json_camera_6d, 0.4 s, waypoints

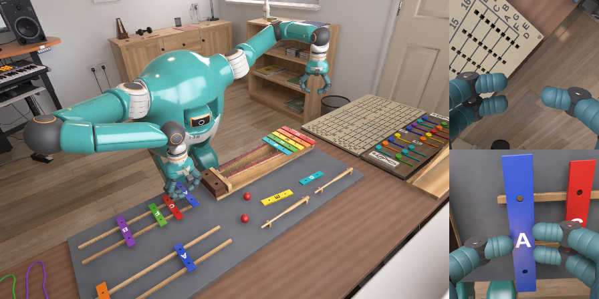R -130 147 885, 7 82 57, -82 37 -43, 16, tips 0 -18 129, 12 15 131, -12 15 130. L 391 -249 1168, 7 82 57, -95 -12 29, 28, tips 0 23 129, 12 -22 130, -12 -22 130. Base. Camera 662, -7 -82 -57
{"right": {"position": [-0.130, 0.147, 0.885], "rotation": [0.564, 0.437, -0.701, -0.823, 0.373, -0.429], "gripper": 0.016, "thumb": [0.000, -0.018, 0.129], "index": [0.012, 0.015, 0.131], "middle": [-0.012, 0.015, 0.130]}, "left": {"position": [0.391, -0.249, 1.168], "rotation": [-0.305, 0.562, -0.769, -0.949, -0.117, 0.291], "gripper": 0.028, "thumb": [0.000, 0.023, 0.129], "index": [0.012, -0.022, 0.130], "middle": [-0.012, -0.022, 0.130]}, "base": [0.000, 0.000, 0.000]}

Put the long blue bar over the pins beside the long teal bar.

{"right": {"position": [-0.081, 0.093, 0.889], "rotation": [0.564, 0.437, -0.700, -0.822, 0.373, -0.430], "gripper": 0.001, "thumb": [0.000, -0.011, 0.125], "index": [0.012, 0.009, 0.128], "middle": [-0.012, 0.010, 0.128]}, "left": {"position": [0.392, -0.248, 1.168], "rotation": [-0.305, 0.562, -0.768, -0.949, -0.117, 0.291], "gripper": 0.028, "thumb": [0.000, 0.023, 0.129], "index": [0.012, -0.022, 0.130], "middle": [-0.012, -0.022, 0.130]}, "base": [0.000, 0.000, 0.000]}
